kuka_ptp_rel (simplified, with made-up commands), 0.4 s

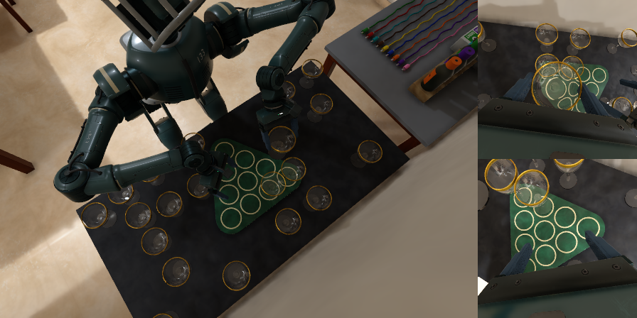R joints 108 44 -100 118 -97 63 40, 465 -89 161, 39 30 -87, 61 -79 1, 104. L joints 127 40 -106 116 -93 70 68, 481 111 259, 56 -11 -82, -18 -98 1, 87. Torso joints 258. Base. Camera 665 -207 1044, -26 21 -94, 61 79 1

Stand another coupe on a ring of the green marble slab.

R: PTP_REL {A1 2.76, A2 13.25, A3 0.17, A4 11.01, A5 2.33, A6 6.03, A7 2.41}
L: PTP_REL {A1 -5.90, A2 -4.67, A3 -3.19, A4 2.13, A5 -9.26, A6 -3.39, A7 9.19}
L: GRIP(81.8)
